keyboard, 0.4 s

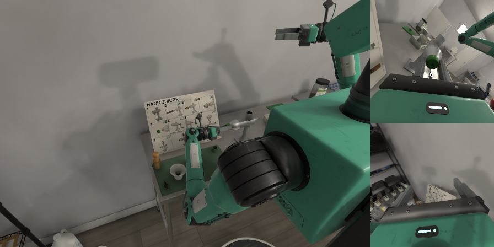R 364 179 812, -93 10 35, 36 5 93, 110. L 220 652 826, 93 2 36, 31 -55 -78, 33. Base. Camera 796, -1 60 80, 100 1 0

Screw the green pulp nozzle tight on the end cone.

L> i45 j17 x13
